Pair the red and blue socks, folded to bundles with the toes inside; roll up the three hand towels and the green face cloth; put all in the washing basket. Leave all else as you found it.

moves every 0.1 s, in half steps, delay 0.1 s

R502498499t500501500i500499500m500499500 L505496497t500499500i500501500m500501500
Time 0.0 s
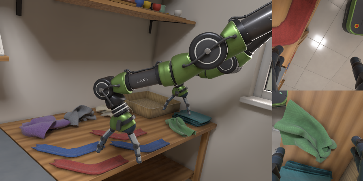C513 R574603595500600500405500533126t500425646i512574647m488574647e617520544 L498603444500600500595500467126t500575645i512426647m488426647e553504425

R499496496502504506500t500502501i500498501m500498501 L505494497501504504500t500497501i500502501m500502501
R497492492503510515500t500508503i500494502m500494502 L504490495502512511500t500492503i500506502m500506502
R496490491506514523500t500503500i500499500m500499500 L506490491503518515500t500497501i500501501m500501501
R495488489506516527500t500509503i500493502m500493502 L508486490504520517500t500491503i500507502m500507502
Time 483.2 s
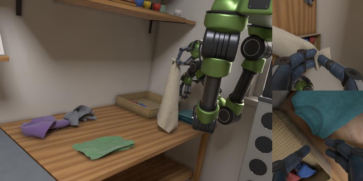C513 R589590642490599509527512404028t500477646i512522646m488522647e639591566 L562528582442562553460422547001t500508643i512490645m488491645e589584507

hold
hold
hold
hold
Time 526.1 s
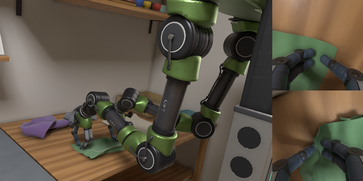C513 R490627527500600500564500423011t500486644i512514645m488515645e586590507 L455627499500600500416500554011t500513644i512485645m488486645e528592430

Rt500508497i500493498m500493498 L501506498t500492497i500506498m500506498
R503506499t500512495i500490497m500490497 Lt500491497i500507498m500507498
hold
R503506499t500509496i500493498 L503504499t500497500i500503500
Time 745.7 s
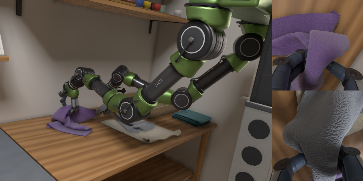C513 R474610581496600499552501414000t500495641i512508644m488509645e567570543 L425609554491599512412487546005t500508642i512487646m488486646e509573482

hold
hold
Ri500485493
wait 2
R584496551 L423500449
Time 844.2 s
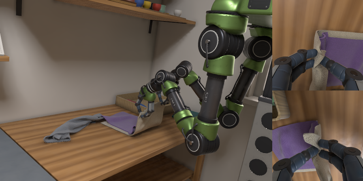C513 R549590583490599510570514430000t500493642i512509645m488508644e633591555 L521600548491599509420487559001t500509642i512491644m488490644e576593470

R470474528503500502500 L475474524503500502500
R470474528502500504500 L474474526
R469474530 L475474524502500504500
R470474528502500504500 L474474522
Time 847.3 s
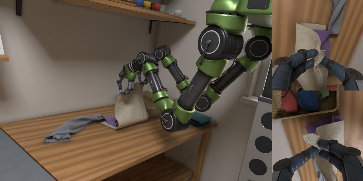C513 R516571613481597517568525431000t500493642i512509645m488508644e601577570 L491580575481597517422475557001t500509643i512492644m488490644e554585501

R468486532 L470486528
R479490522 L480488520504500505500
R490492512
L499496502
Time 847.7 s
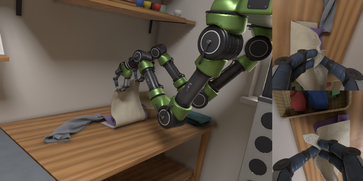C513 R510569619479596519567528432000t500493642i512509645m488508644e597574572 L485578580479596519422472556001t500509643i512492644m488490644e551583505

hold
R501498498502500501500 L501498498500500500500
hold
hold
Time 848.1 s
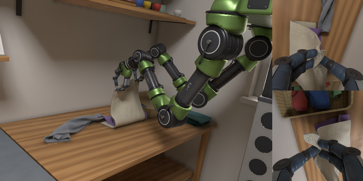C513 R509569619479596519567529432000t500493642i512509645m488508644e597574572 L485578581478596519423471556001t500509643i512492644m488490644e551583505

hold
hold
hold
hold
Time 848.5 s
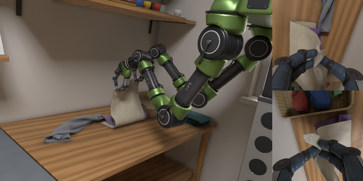C513 R509569619479596520567529432000t500493642i512509645m488508644e597574572 L485578581478596519423471556001t500509643i512492644m488490644e551582505

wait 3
R493494507501500503500 L489492510503500502500
R482490517504500505500 L477486521505500503500
R472488525506500506500 L467482529504500505500
R470488528506500506500 L466482531504500505500
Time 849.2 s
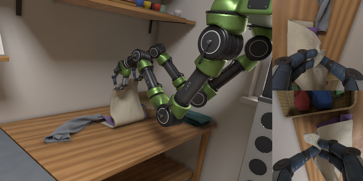C513 R507568621477595521567531432000t500493642i512509645m488508644e596573573 L482576583477595521423469556001t500509643i512492644m488490644e550582506

R471488527506500506500 L465480532506500506500
R472488525506500506500 L466480531506500506500
R473486523506500506500 L467480529506500506500
R475488524506500506500 L468482527506500506500
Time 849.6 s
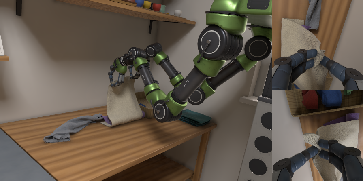C513 R502566626474594524566535433000t500493642i512509645m488508644e593571575 L476573589474594523424466555001t500509643i512492644m488490644e546579510

R475490524506500506500 L468482527506500506500
R475490524506500506500 L470484528504500505500
R475488524503500507500 L470484528504500505500
R477490521504500505500 L471486527504500505500
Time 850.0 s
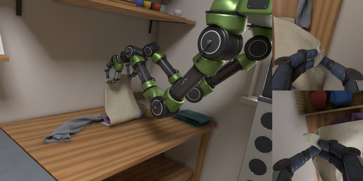C513 R497565630471592526565539435000t500493642i512509645m488508644e591568576 L470571594472592526425462554001t500509643i512492644m488490644e543576513

R486490515 L481488519
R494496506
hold
L503496499502500501500
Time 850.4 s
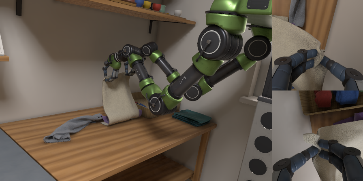C513 R494564633470591528564541435000t500493642i512509645m488508644e589566578 L466569597470592527425460553001t500509643i512492644m488490644e541573516

hold
hold
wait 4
R497496505501500503500 L494496506502500501500
R490496512 L487494513
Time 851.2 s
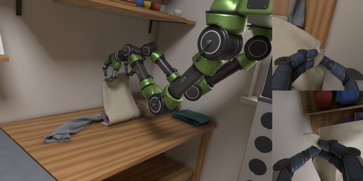C513 R494564633470591528564541435000t500493642i512509645m488508644e589566578 L467569597470591527426460553001t500509643i512492644m488490644e541573516

R485496516501500503500 L479492518502500504500
R482496517502500504500 L477492521
R482496517 L477492521502500504500
R485496516502500504500 L478492519502500504500
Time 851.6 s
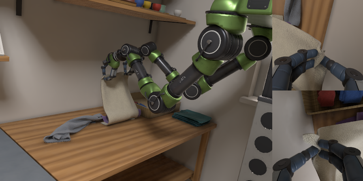C513 R491563635468591528564542435000t500493642i512509645m488508644e588565579 L463568600469591528426458553001t500509643i512492644m488490644e539571517

R486498515504500505500 L478492519504500505500
R486498515504500505500 L478492519504500505500
R486498515504500505500 L480494520504500505500
R486500515504500505500 L480494520504500505500
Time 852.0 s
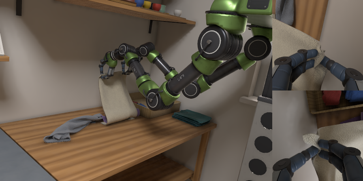C513 R488563638466589530563545436000t500493642i512509645m488508644e587564580 L459567604467590530427456552001t500509643i512492644m488490644e537569520

R486500515504500505500 L480496520504500505500
R487500513504500505500 L479494518505500503500
R490500508 L485494512505500503500
hold
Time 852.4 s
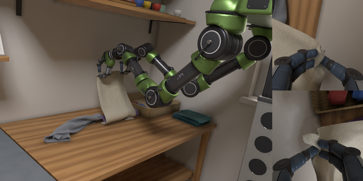C513 R485564641464588531562548437000t500493642i512509645m488508644e586562581 L455567608465588531428453551001t500509643i512492644m488490644e535567521

hold
hold
hold
R503498499
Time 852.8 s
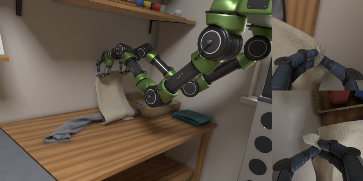C513 R484564641464587532561548437000t500493642i512509645m488508644e586562581 L454566608464587533428452550001t500509643i512492644m488490644e535566521

hold
R503496499
hold
R504496498
hold
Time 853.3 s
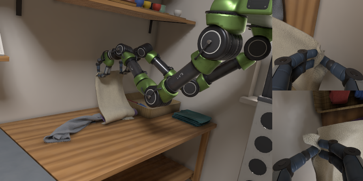C513 R484563642464587532561548437000t500493642i512509645m488508644e586562581 L454566608464587533428452550001t500509643i512492644m488490644e535566521

hold
hold
R498500503502500501500 L497496505501500503500
R492500509503500502500 L489494510502500504500
R488500511505502503500 L485494516502500504500
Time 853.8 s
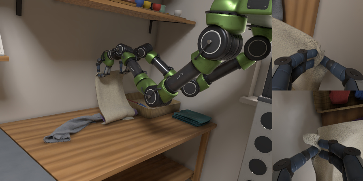C513 R484564642463587532561549438000t500493642i512509645m488508644e586562581 L454566609464587533429451550001t500509643i512492644m488491644e535566522

R487500513504502505500 L482492517504500505500
R485498512504500505500 L482490517504500505500m500515494
R487498513504500505500 L483490515504500505500
R487496513506500506500 L484490514504500505500
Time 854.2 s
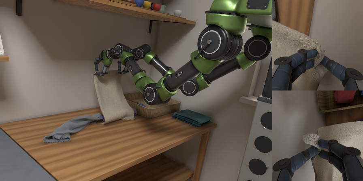C513 R481564644462586535560552439000t500493642i512509645m488508644e585561581 L450565612462586534430449549001t500509643i512492644m488491644e534564523

R487496513 L484488514504500505500
R486494515504500505500 L486486515504500505500
R486492515504500505500 L486486515504500505500
R486494515506500506500 L486484515504500505500
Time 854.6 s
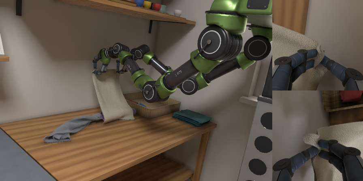C513 R479563647460584537558555440000t500493642i512509645m488508644e584560582 L447564615459584536431446548001t500510643i512492644m488491644e532562525

R487492513 L487484513504500505500
R490494508 L490488508
hold
R500498500502500501500 L501498498502500501500
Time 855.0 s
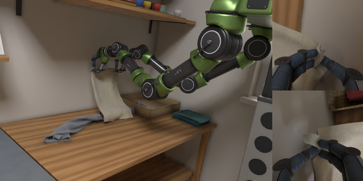C513 R476562649458582538557557441000t500493642i512509645m488508644e583558583 L445562617458582538432444547001t500510643i512492644m488491644e531560526

R503498499
hold
hold
hold
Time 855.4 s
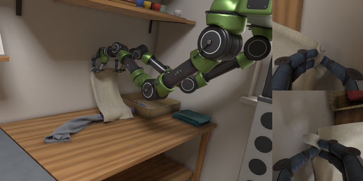C513 R476562649457582539557557441000t500493642i512509645m488508644e583558583 L444562617457582538432443547001t500510643i512492644m488491644e531560526

hold
hold
hold
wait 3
R503492499502500501500 L500488500502500501500
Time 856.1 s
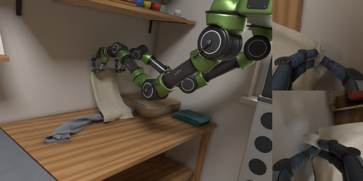C513 R476563649457582539557557441000t500493642i512509645m488508644e583558583 L445562617457582538432443547001t500510643i512492644m488491644e531560526

R502486501502500504500 L500478500503500502500
R500480500504500505500 L500470500504500505500
R502478501 L503470499504500505500
R503478499504500505500 L503470499504500505500
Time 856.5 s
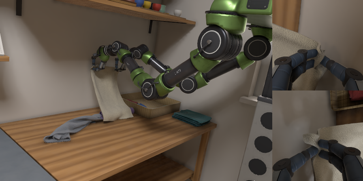C513 R476561650456580540556559442000t500493642i512509645m488508644e583558583 L444559617456581539433441546001t500510643i512492644m488491644e531560526

R503478499504500505500 L503470499504500505500
R504478498504500505500 L504470498504500505500
R505474496 L506470494504500505500
R506474494503500502500 L507470493
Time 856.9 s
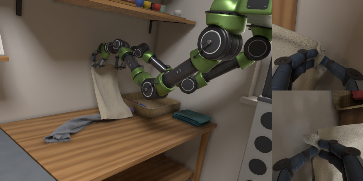C513 R476557650454578542555562443000t500493642i512509645m488508644e583558583 L444554617454579541435439545001t500510643i512492643m488491644e531559526

R506472494502500504500t500518490 L510472492503500502500
R507472493502500504500 L510472492503500502500
R509472494502500504500 L511472490504500505500
R509472494505500503500 L510472492
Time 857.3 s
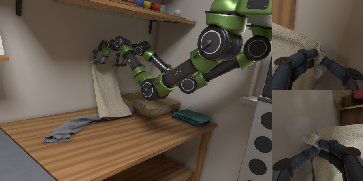C513 R476552649453577543553564444000t500493642i512509645m488508644e583558583 L445549616453577543436437543001t500510643i512492643m488491644e531560526

R508474495 L510472492502500504500
R505482496
R504488498501500503500 L505488496
hold
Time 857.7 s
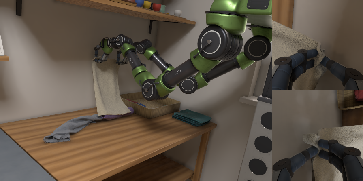C513 R477549648452576544553565446000t500493642i512509645m488508644e583558582 L447545615451576544437435543001t500510643i512492643m488491644e531560526

hold
hold
hold
hold
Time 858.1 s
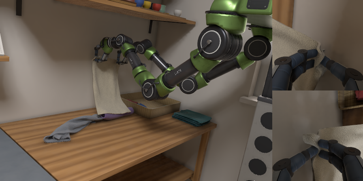C513 R477548648451575544552566446000t500493642i512509645m488508644e584559582 L447545615451576544437435543001t500510643i512492643m488491644e531560526

hold
hold
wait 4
R517486485 L515490484502500501500
R530474472502500501500 L531480470503500502500
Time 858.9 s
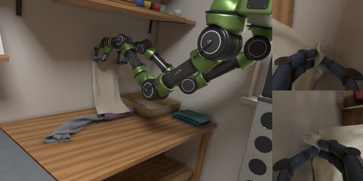C513 R477548648451575544552566446000t500493642i512509645m488508644e584559582 L447545615451576544437435543001t500510643i512492643m488491644e531560526

R539466461503500502500 L542472460
R543462459 L544468457504500505500
R543464459503500502500 L544470457
R541466458502500504500 L542474456502500504500
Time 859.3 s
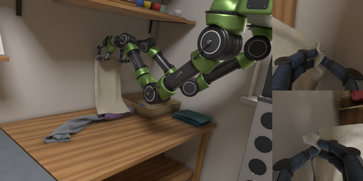C513 R482545644450574545552567446000t500493642i512509645m488508644e586562580 L451542611451574545438434542001t500510643i512492643m488491644e534564523

R539474454 L542476453503500502500
R540476449502500504500 L541480448
R542480446 L540482445503502502500
R542480442503502502500 L539486442
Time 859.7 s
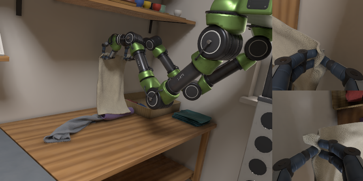C513 R489539635449573546550569447000t500493642i512509645m488508644e588566576 L459537602449572546439431540001t500510643i512492643m488491644e537569520

R541482440503502502500 L539486442502500504500
R535484442503500502500 L536488440
R529490443 L531492441m500515494
R522492443 L523494441t500480489
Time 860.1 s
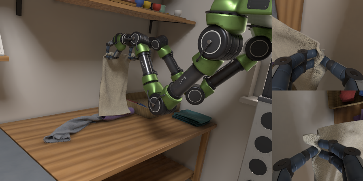C513 R496536625448571547549570449000t500493642i512509645m488508644e591570571 L466535592448571548441430539001t500510643i512492643m488491644e540574515

R519496441501498498500 L518496443
R514496440 L513496442500498500500
R514498440501498498500 L513498442
R512498441501498498500 L513498442503498499500
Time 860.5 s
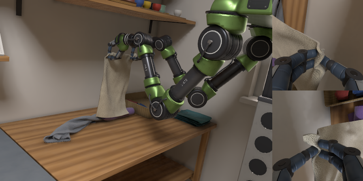C513 R499535615447571547550571450000t500493642i512509645m488508644e593572566 L469534582447571548441430539001t500510643i512492643m488491644e542577510

R513498442501498498500 L513498442
R511496445 L512498444
R510498462 L509498460
R507498481 L506498480
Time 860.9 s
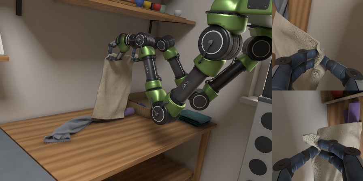C513 R501535606448571547551571451000t500493642i512509645m488508644e594574561 L470534573447570548440429538001t500510643i512492643m488491644e543580505

hold
hold
hold
R503498499
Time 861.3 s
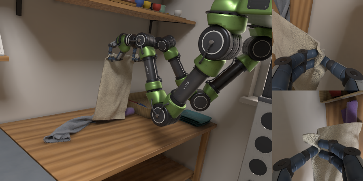C513 R501535603448571547551570451000t500493642i512509645m488508644e594574560 L471534569447570548440429538001t500510643i512492643m488491644e543580503

hold
hold
hold
hold
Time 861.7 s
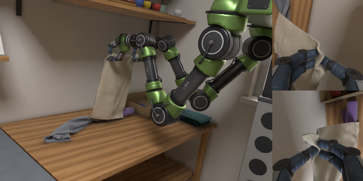C513 R501535603448571547551570451000t500493642i512509645m488508644e594574560 L471534569447570548440429538001t500510643i512492643m488491644e543580503

hold
hold
hold
hold
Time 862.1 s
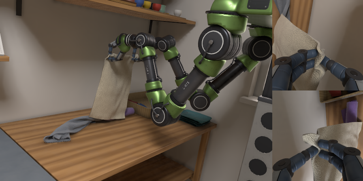C513 R501535603448571547551570451000t500493642i512509645m488508644e594574560 L471534569447570548440429538001t500510643i512492643m488491644e543580503

hold
hold
hold
hold
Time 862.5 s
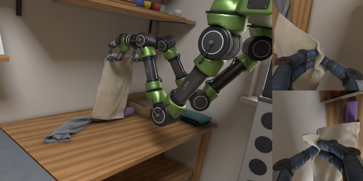C513 R501535603448571547551570451000t500493642i512509645m488508644e594574560 L471534569447570548440429538001t500510643i512492643m488491644e543580503

hold
hold
hold
hold
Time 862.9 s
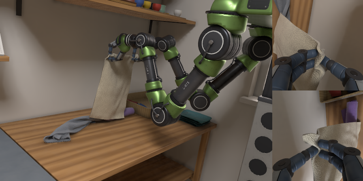C513 R501535603448571547551570451000t500493642i512509645m488508644e594574560 L471534569447570548440429538001t500510643i512492643m488491644e543580503

hold
hold
hold
hold
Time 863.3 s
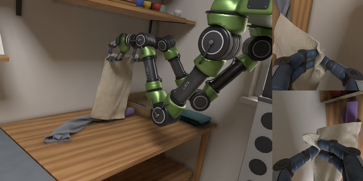C513 R501535603448571547551570451000t500493642i512509645m488508644e594574560 L471534569447570548440429538001t500510643i512492643m488491644e543580503

hold
hold
hold
hold
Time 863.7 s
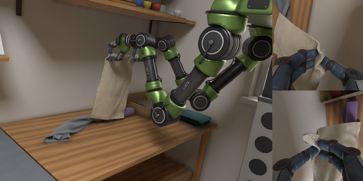C513 R501535603448571547551570451000t500493642i512509645m488508644e594574560 L471534569447570548440429538001t500510643i512492643m488491644e543580503

hold
B500502500
B500512499
B500525498
R495498492503500499500 B500534498
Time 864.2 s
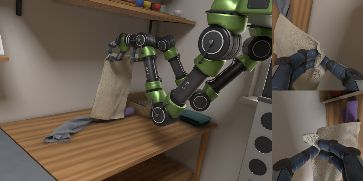C513 R501535602448571547551570450000t500493642i512509645m488508644e593574559 L471534569447570548440429538001t500510643i512492643m488491644e542580502

B500535499
B500525499
B500510499
hold
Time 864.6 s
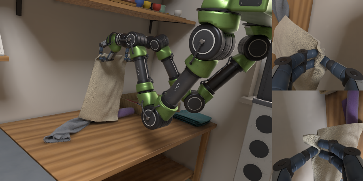C513 R490535590448571548551571451000t500493642i512509645m488508644e584574549 L459535557448570549440429538001t500510643i512492643m488491644e533580492

hold
hold
hold
hold
